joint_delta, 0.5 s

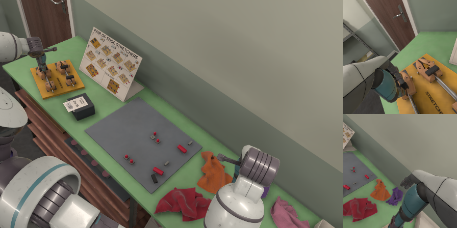R joints 30 67 47 108 75 -111 0, 465 -672 458, 0 0 -100, 100 0 0, 119, tips 21 -14 152, 30 130 154, 6 130 155. L joints 118 64 -116 85 -123 65 -90, 782 597 100, -2 -3 -100, -57 -82 4, 10, tips 22 -40 153, 32 -72 154, 9 -69 154. Torso joints 485. Base. Camera -152 -605 1303, 64 23 -74, 46 -88 13

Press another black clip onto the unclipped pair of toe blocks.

L506498483501499487509491t504465486i497517493m499516491 B500500500
